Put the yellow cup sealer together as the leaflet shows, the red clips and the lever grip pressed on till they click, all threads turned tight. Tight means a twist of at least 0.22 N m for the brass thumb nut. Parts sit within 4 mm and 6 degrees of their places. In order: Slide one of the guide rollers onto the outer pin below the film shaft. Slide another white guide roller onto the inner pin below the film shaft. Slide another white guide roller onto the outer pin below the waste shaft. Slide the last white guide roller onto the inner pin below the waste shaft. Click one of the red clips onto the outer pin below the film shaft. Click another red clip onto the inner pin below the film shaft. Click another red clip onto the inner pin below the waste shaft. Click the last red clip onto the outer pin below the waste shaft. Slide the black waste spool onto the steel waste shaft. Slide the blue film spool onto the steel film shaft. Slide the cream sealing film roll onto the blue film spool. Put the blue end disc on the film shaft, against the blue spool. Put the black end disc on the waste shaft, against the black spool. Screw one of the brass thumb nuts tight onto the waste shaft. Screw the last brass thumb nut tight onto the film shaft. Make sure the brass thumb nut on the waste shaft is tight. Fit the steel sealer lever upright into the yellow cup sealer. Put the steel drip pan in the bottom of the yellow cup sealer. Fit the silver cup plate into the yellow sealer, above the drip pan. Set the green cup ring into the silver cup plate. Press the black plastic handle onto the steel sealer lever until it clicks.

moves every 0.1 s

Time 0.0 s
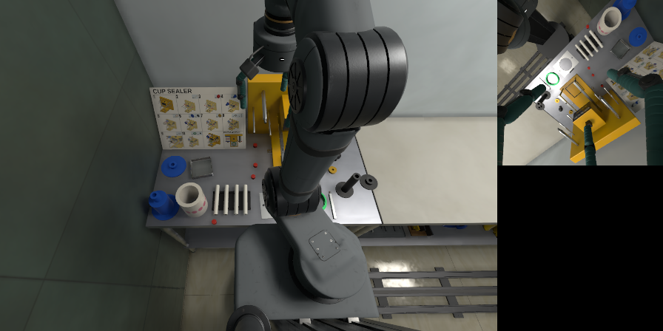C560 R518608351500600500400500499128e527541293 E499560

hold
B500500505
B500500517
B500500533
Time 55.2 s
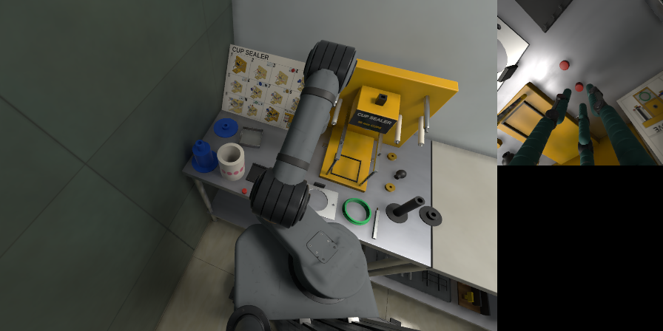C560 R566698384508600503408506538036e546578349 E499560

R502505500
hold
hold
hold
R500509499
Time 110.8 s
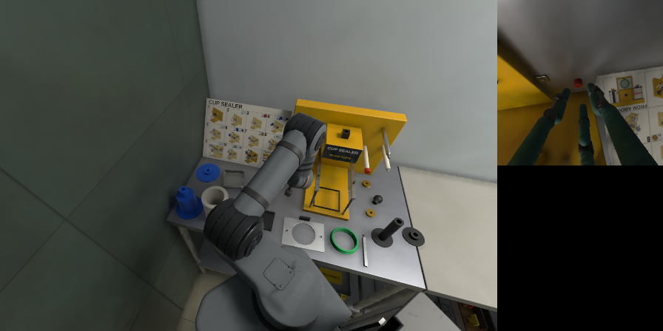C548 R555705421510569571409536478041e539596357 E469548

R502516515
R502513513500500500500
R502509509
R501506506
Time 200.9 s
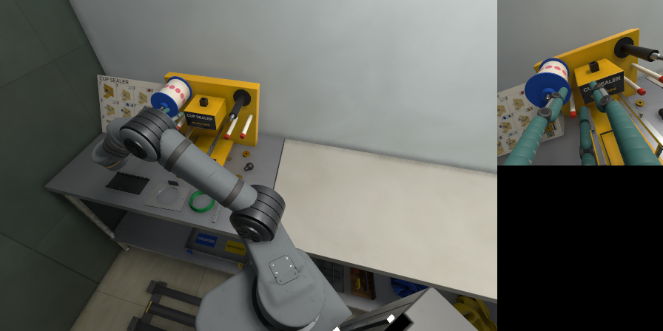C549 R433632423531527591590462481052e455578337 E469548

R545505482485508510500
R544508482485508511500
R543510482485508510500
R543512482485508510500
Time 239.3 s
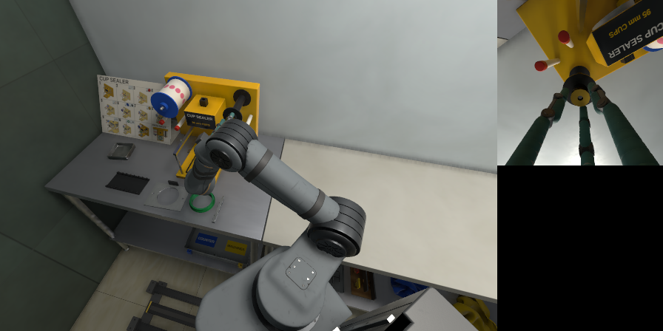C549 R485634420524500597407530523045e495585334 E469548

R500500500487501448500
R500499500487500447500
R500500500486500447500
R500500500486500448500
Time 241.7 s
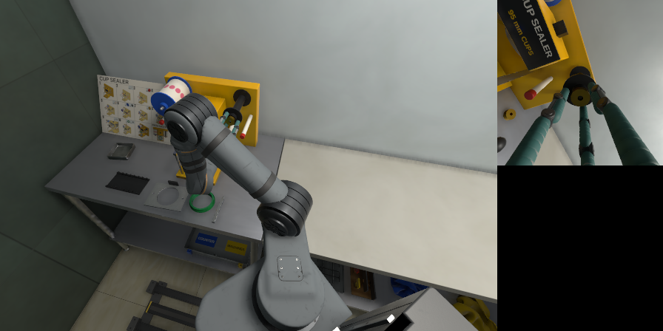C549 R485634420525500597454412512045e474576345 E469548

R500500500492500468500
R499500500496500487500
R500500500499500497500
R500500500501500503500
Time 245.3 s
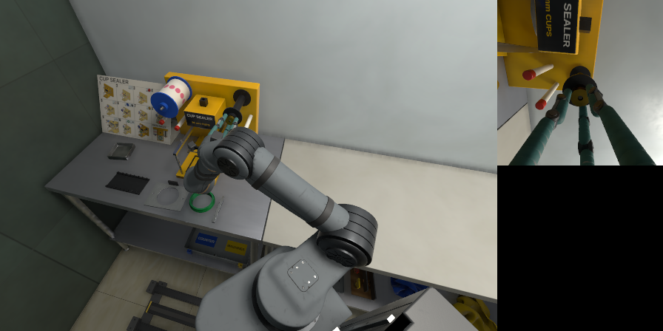C549 R485634420525501597431430518035e499588331 E469548

hold
hold
hold
hold
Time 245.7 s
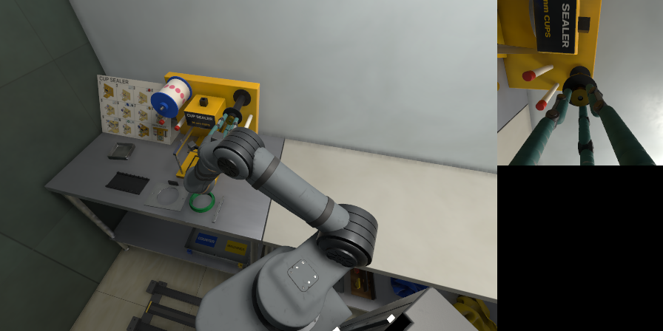C549 R485634420525500597431430518035e499588331 E469548

R500500500500500498510
R500500500499500493500
R500500500494500476500
R500500500489500459500
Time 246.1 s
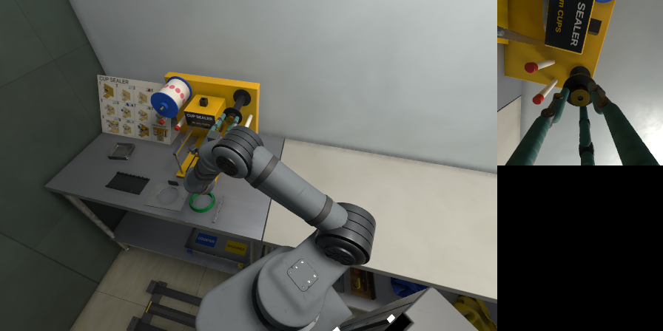C549 R485634420525500597416450522045e498588332 E469548

R500500500488500451500
R500500500487500449500
R500500500487500449500
R500500500487500449500
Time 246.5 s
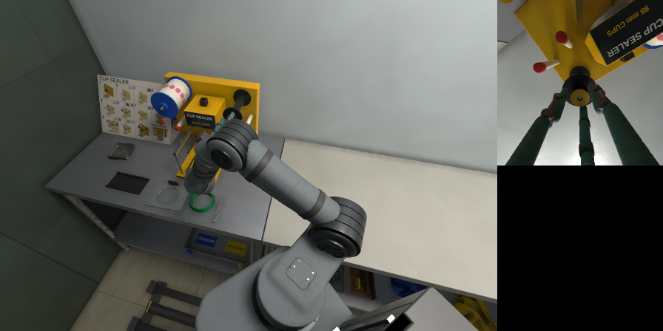C549 R485634420525500597407527524045e496585334 E469548

R500500500487500449500
R500500500487501449500e493497504
R500500500487501450500
R500500500487500450500
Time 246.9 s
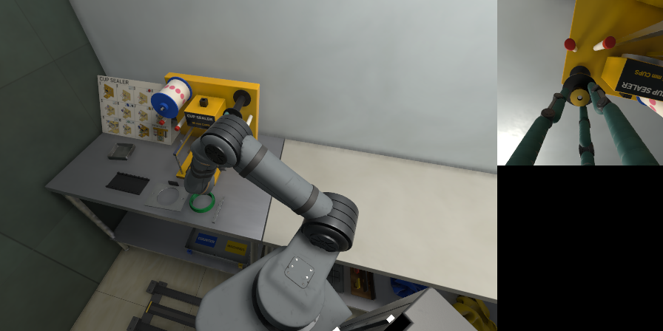C549 R485635420525500597452587512045e492583336 E469548

R500500500487500449500
R500500500487500449500
R500500500487500449500
R500500500488500452479
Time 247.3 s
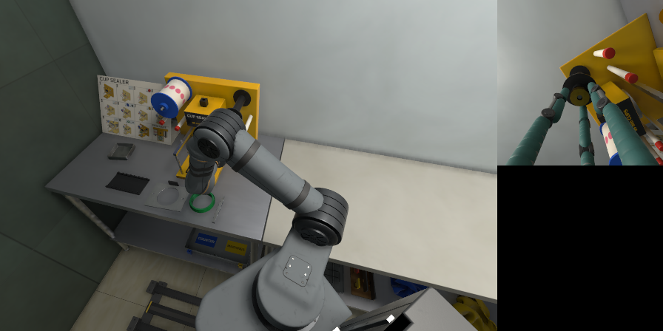C549 R485635420525500597527596493045e489581338 E469548

R500500500492500469500e497501501
R500500500497501487500
hold
R500500500501500503500
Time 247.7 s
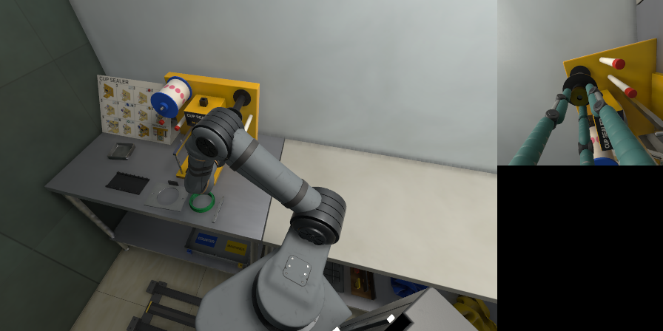C549 R485634420525500597545588488036e488581338 E469548

R500500500505500519500
R500500500509500536500
R500500500511500543500
R500500500511500544500
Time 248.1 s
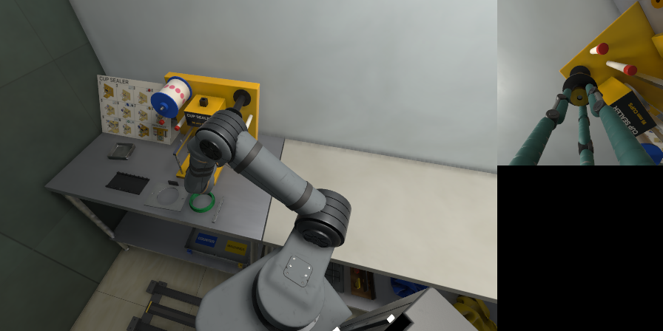C549 R485634420525500597495600501035e490582337 E469548

R500500500511500544500
R500500500512500545500
R500501500512500545500
R500501500512500545500
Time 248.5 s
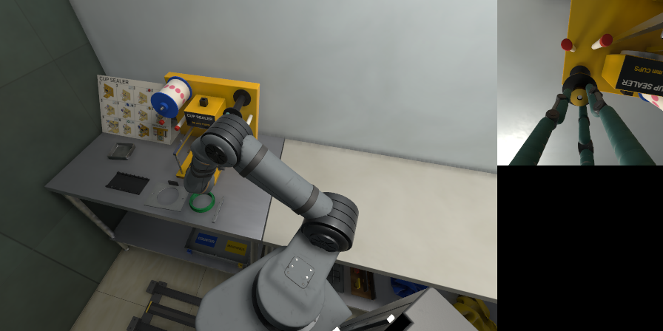C549 R485634420525500597434573517035e493583336 E469548

R500501500511500544500
R500501500511500544500
R500501500512500544500
R500501500511500542500
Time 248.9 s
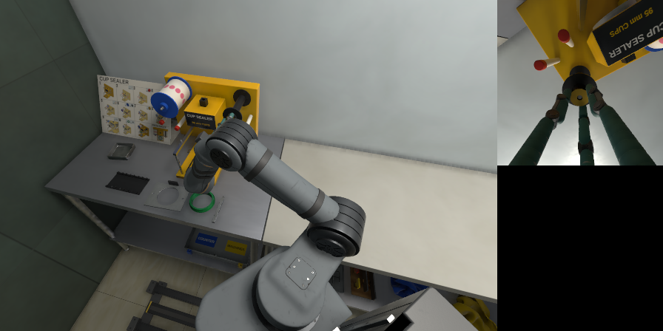C549 R485634420525500597404513525035e495585334 E469548

R500501500509500534500
R500501500507500524500e505506496
R500501500506500521500
R500501500506500522500
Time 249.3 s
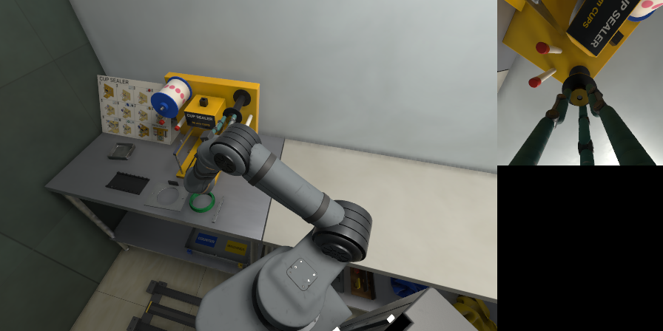C549 R485634420525500597406477524035e497587333 E469548

R500501500506500522500
R500501500506500523500
R500501500506499524500
R499501500506499524500
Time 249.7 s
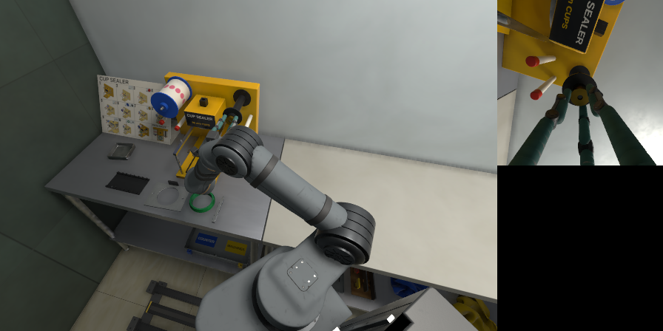C549 R486634420525500597417448521036e498588332 E469548

R499501500505500522500
R499500500505500519500
R499500500504499515500
hold
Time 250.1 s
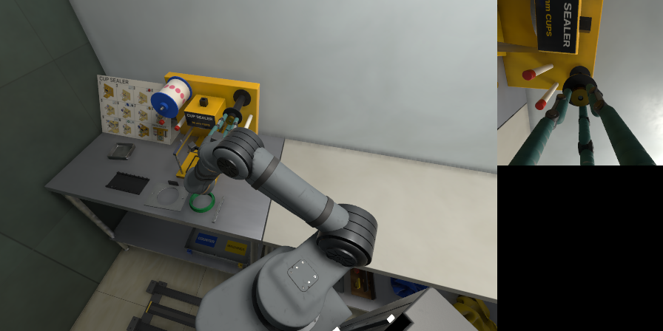C549 R485634420525500597430431518035e499588331 E469548

hold
R500500500500500499510
R500500500498500494500
R500500500494500478500
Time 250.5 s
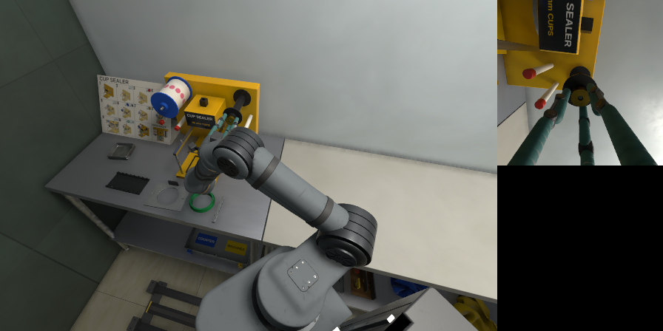C549 R485634420525500597425437519043e499588332 E469548

R500500500490500462500
R500500500488500454500
R500500500489500456479
R500500500493500471500
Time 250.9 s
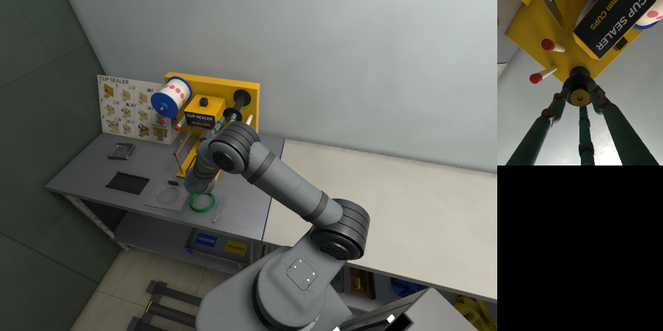C549 R485634420525500597403496525041e497586333 E469548

R500500500497500487500
hold
hold
R500500500501500503500
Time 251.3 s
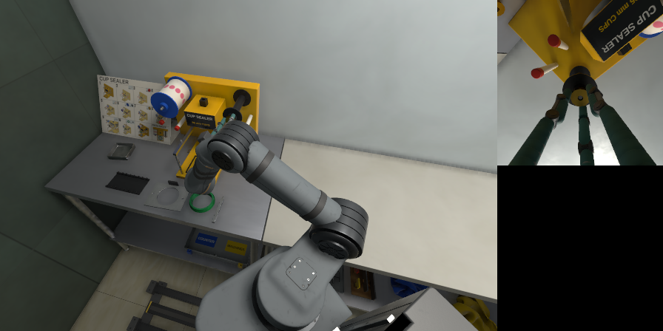C549 R486634420525500597403502525035e496586334 E469548

R500500500502500507500
R500500500503500513500
R500500500505500519500
R500500500506500522500
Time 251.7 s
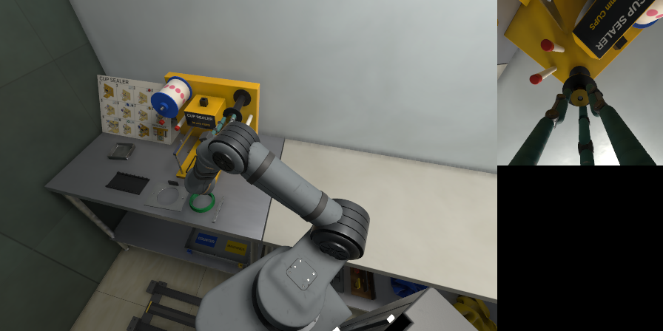C549 R486635420525499597404486524036e496586333 E469548

R500500500506500524500
R500500500505500524500
R500501500505500521500
R499501500505500520500e504504496
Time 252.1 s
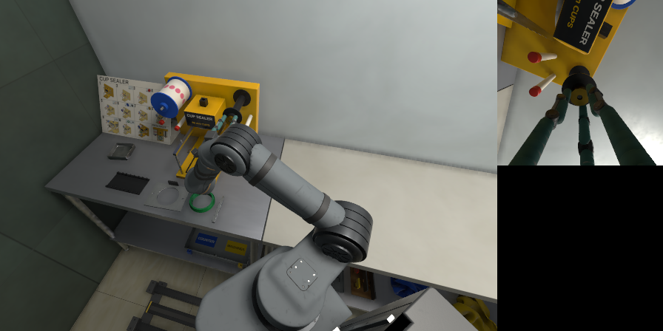C549 R486634420525499597413456522036e497587333 E469548

R499502500505500523500
R499501500505500522500
R499500500505500519500
R500500500503499512500
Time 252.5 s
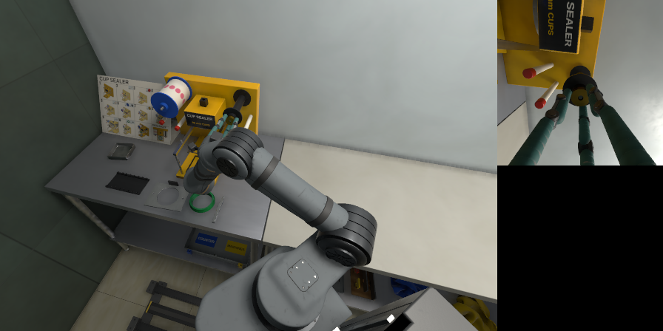C549 R486635420525500597429432519036e498588331 E469548

hold
R500500500501500502500
hold
hold
R500500500500500501513
